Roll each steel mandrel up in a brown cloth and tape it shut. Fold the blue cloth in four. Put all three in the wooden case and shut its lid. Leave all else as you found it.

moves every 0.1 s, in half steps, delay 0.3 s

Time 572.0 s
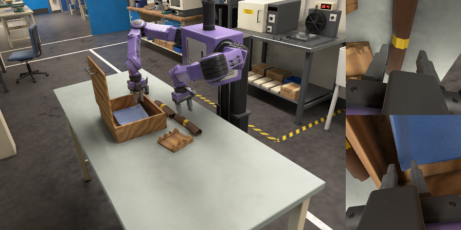C529 R440674611500600500408500460031e442587689 L506673563511599506585488551053e533587490

R534452496500494500505
R546464495500494500500
R555478495500494500505
R565490496502492499500
R574496498500492500505
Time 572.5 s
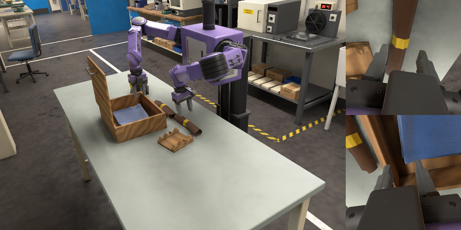C529 R444664610500600500410500457041e444583690 L506673563511599506585488551053e533587490

R579500498500492500500e496494487 L500502500
R579504498500494500504 L500506500
R575516499 L500512500
R571530501499496498500 L499516498
R563544501 L499522498
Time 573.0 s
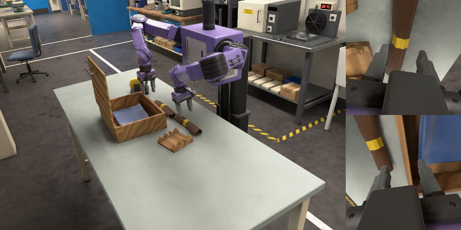C529 R459662609499600500412499452055e443580687 L506673563511599506585488551053e533587490

R552552500e484522465 L499526498
R537554500500498500500e484528465 L499528498
R525556501 L498528499
R515556502 L498526499
R509554502 L499524498
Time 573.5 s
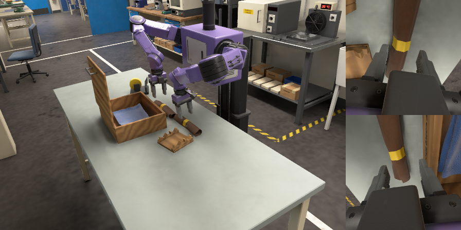C529 R472670609500600500413500450055e440583679 L505678563511599506585487551053e532590490

R504550501 L500522500
R502544499 L502522499
R502538499e495528491 L501522502e496520499
R500532500 L502522501
R500526500 L502522501
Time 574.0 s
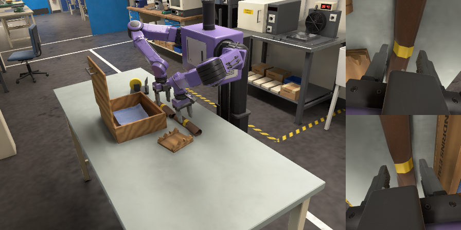C529 R475681609500600500414500449055e438588674 L505683563511599506585487551053e530593490

R500522500 L502520501
R500518500 L502518501
R500514500 L502516501
R500512500 L502512501
R500510500 L502510501
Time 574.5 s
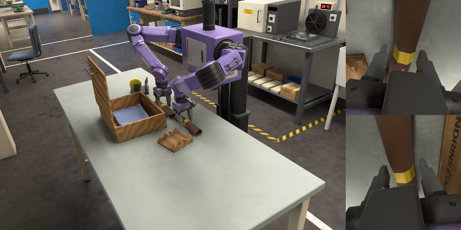C529 R475688609500600500414500449055e438593672 L506688563511599506585488551053e529596491

hold
L500502500
hold
hold
hold
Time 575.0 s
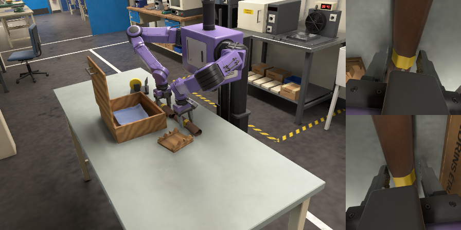C529 R475690609500600500414500449055e437594672 L506690563511599506585488551053e529597491

R500500500500500500460 L500500500500500500460
R500500500500500500460 L500500500500500500460
R500500500500500500460 L500500500501500502464
L500500500
L500500500500500500500
hold
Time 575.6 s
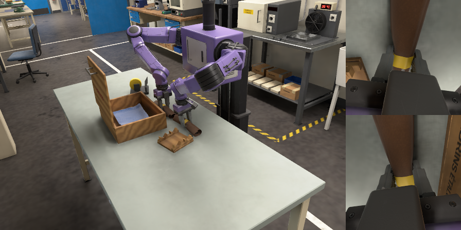C529 R475690609500600500414500449034e437594672 L506690563511599506585488551034e529597491

hold
L500496500
L499490498
L498480499
L498470499
L496462499
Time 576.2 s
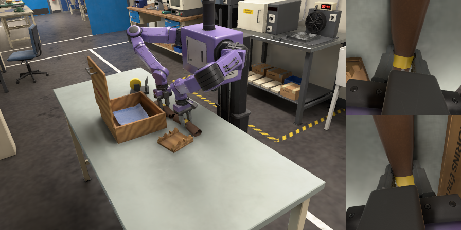C529 R475690609500600500414500449034e438594672 L506690563511599506585488551034e529597491

L498452499e513476496
L498452499
L498456499
L498466501
L500476500
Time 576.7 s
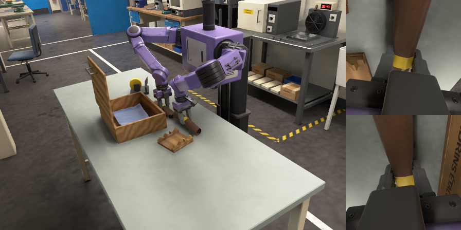C529 R475690609500600500414500449034e438594672 L505684563511599506585488551034e531593490

L500484500
hold
hold
hold
hold
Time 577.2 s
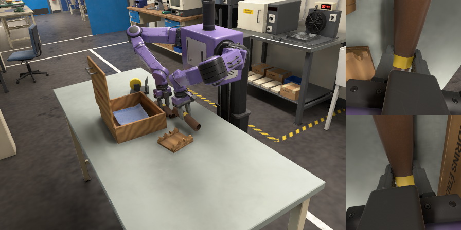C529 R475690609500600500414500449034e438594672 L505679563510599506585488551034e532590490

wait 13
L498490501
L498486501
L498480499
L498478499
L495472497
L493468498
L491462496499502502500
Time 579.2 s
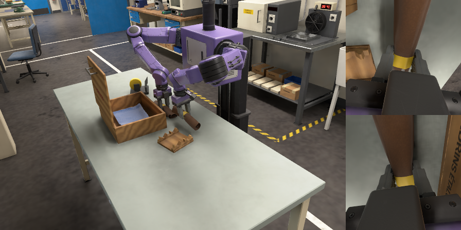C529 R475690609500600500414500449034e438594672 L505677562510599506585488551034e533589490

L488458495
L483452492e511482501
L476450490498500501500
L470452488
L459456487497500503500
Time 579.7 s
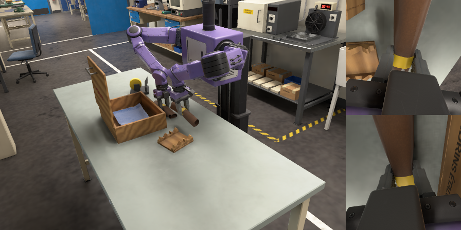C529 R475690609500600500414500449034e438594672 L503670561510599506585489551034e535585489

L444460485497502505500
L427462483495504505500
L408466483495504505500e469492517
L396470486497504505500e460498522
L390478494498504507500
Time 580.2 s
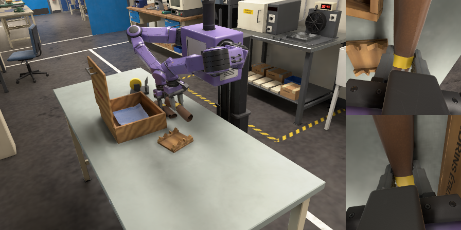C529 R475690609500600500414500449034e437594672 L493662558508600504586491550034e534581491

L390486500498504507500
L387492513498504507500
L384494525497504505500e425512557
L383494533497504505500
L383494542497504505500
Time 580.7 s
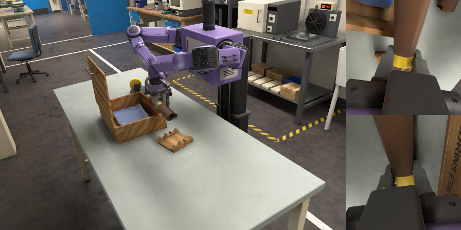C529 R475690609500600500414500449034e437594672 L470658557504600502588495548034e523581498

L386496545498506507500
L389496548e432524582
L394500551499504504500e437534585
L398504552e441536592
L405514552501504502500
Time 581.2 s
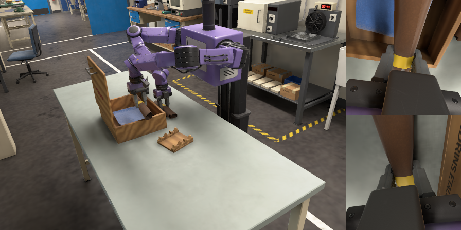C529 R475690609500600500414500449034e437594672 L445659566502600500590499544034e507584513

L414520549
L437528541
L458530529499502502500
L478536517
L490538509
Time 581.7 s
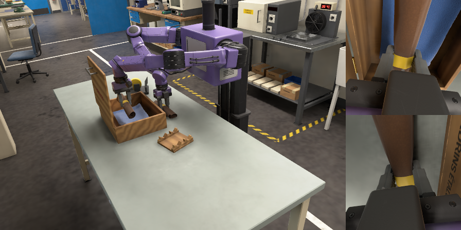C529 R475690609500600500414500449034e437593672 L425663576501600500591499542034e496593534

L495540505501500502500
L499538504
L499534502e500524506
L501528502e498522507
L501522502e498518507
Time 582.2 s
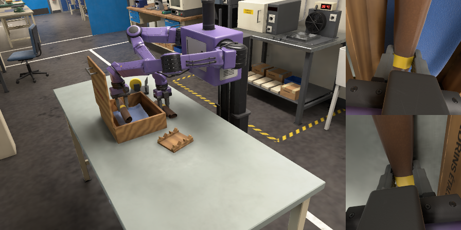C529 R475690609500600500414500449034e437594672 L422672579500600500591500542034e494599540

L500518500e501512504
L502512501e501508502
L502508499
hold
hold
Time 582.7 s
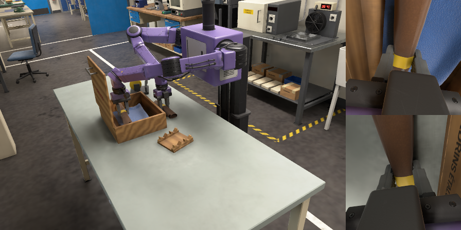C529 R475690609500600500414500449034e437594672 L422679579500600500591500542034e494603541

hold
L500494500
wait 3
L502494501
hold
L502498501
L500500500
L502502499
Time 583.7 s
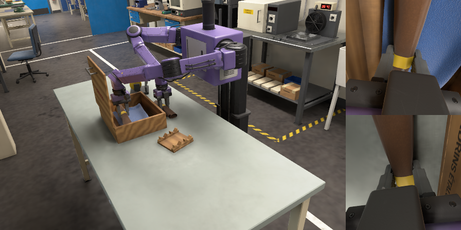C529 R475690609500600500414500449034e437593672 L422680579500600500591500542034e494604541

L502502499
L502504499
L502504499
L501506502
L502506501
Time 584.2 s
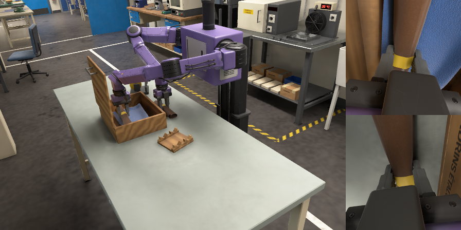C529 R475690609500600500414500449034e437593672 L422681579500600500591500542034e494605541

L502508501
L502508499
L502508499
L500492500
hold
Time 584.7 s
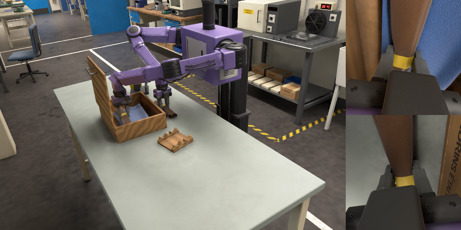C529 R475690609500600500414500449034e437593672 L422683579500600500591500542034e494606542

hold
hold
hold
hold
L500498500
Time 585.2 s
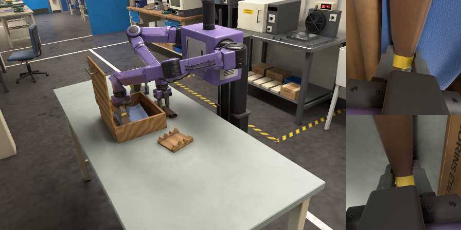C529 R475690609500600500414500449034e437593672 L422683579500600500591500542034e494605542

L500506500500500500510
hold
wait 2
L500500500500500500508
hold
L502498499
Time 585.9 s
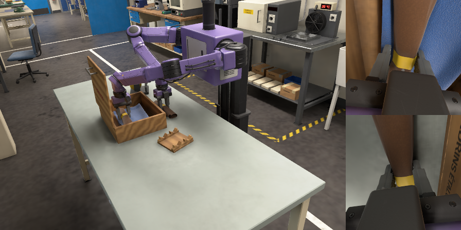C529 R475690609500600500414500449034e437593672 L422684579500600500591500542044e494606543

L502490499
L500482500
L500476500
L500474500
L499472498
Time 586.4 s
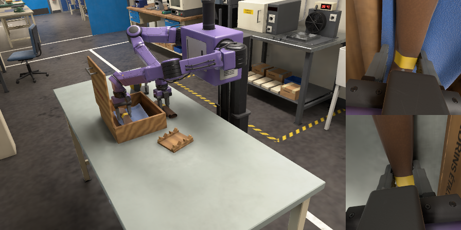C529 R475690609500600500414500449034e437593672 L422683579500600500591500542052e494605542

L501470498
L501466498
L501462498500498500500
L503456497
L505452495e507478479
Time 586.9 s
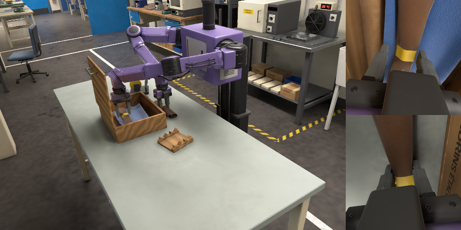C529 R475690609500600500414500449034e437593672 L422677579500600500591500542052e494601540

L513446488500498500500e510468468
L521440479500496500500e513464457
L530438473500494500500e519454449
L538442466500494500500
L545450462502494499500
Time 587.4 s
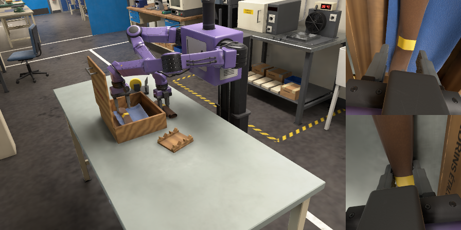C529 R475690609500600500414500449034e437593672 L423667578500600500590500543052e495595535

L552458458501492498506
L562464453501490498500
L571468449499490498512e548464426
L582470443499490498500e560466418
L591472439499490498506e568468418
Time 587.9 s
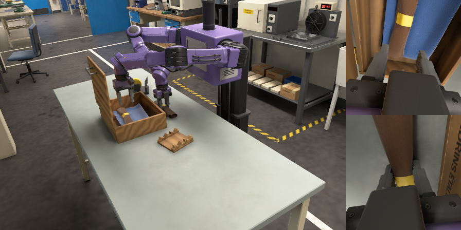C529 R475690609500600500414500449034e437594672 L432656570499600500588501548058e502585522

L596476435499490498500e577468420
L600480434499488498506e584474422
L602484434499488498500e589480427
L599486432501488498506e593486432
L595490433501488498500e595490440
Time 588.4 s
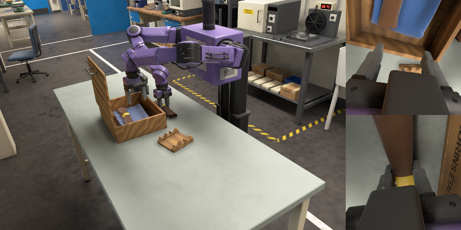C529 R475690609500600500414500449034e437593672 L450650557499600500584501554076e516578504

L592492434501486496506e595496446
L588494437499486496500e596502452
L586494438499486498506
L583496441499486498500
L577496443499486498500
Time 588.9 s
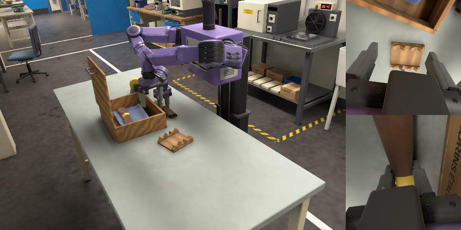C529 R475690609500600500414500449034e437593672 L470647543499600500579501562088e537576491

L572498446499486498500
L569498449499488498500
L563498453499490498500
L558498456499490498500
L551500460499490498500
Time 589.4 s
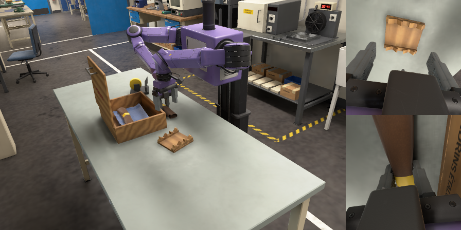C529 R475690609500600500414500449034e437594672 L487646531499600500572501570094e558579484

L546500464499492498500
L543500467499492498500
L537500471499494498500
L533500476499494498500
L529502479
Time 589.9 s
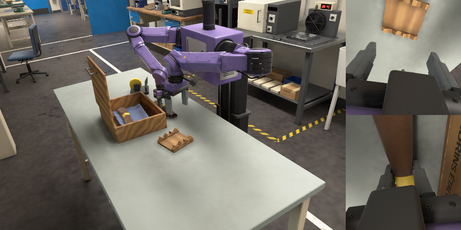C529 R475690609500600500414500449034e437594672 L498645522499600500567500574094e574585483

L524500481499496498500
L522500483499496498500
L518500484
L517500487500496500500
hold
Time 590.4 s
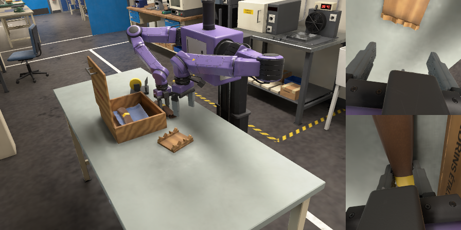C529 R475690609500600500414500449034e437594672 L505645517500600500564500577094e582591484

L507500496
hold
hold
L500500500
hold
